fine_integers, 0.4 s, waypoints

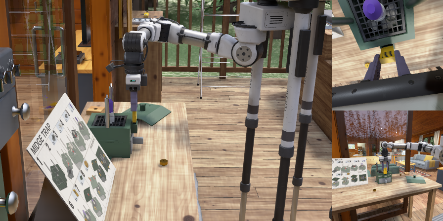R 713 122 965, 0 0 -100, -27 -96 0, 31. Base. Camera 1023 1637 1504, -25 -91 -34, -96 27 1
71340,12152,96544,31129,-4235,45,3074,0,0,0

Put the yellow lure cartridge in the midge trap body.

71455,12143,95692,31147,-4100,45,80,-17,17,0
